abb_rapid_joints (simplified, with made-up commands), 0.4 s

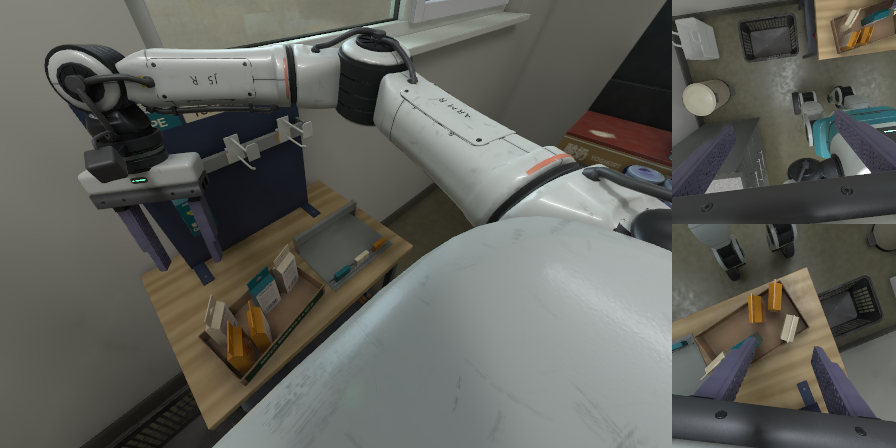R joints 97 19 -91 78 -73 93 -89, 475 -50 275, -17 10 -98, 52 85 0, 72. L joints 8 147 35 90 -24 115 -148, 257 270 626, 0 0 -100, 0 -100 0, 128. Torso joints 391. Base. Head -44 47. Camera 128 -55 620, 50 -47 -73, -69 -72 0
T_ROB_R: MoveAbsJ [97.1,19.0,-90.8,78.0,-72.5,92.7,-89.0], v10, fine, tool0;
T_ROB_R: g_MoveTo 72.4;
T_ROB_L: MoveAbsJ [8.3,146.7,34.7,90.1,-23.8,115.2,-148.1], v10, fine, tool0;
T_ROB_L: g_MoveTo 128.0;
Set_torso [390.7];
Set_base [0.0,0.0,0.0];
Set_head [-43.5,46.7];

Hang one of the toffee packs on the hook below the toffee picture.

T_ROB_R: MoveAbsJ [96.0,11.9,-90.8,75.4,-77.4,98.1,-129.7], v80, fine, tool0;
